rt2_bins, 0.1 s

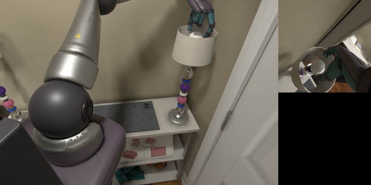R 596 -248 536, 1 0 -100, -62 -79 0, 71, tips 14 1 124, 24 87 126, 6 87 126, -10 42 58, -22 41 52. Base. Camera -117 -219 765, 74 23 -64, 30 -95 0

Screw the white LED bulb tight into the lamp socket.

0 115 134 134 128 128 128 61 128 129 128 128 128 128 128 128 128 128 128 128 129 128 130 128 128 128
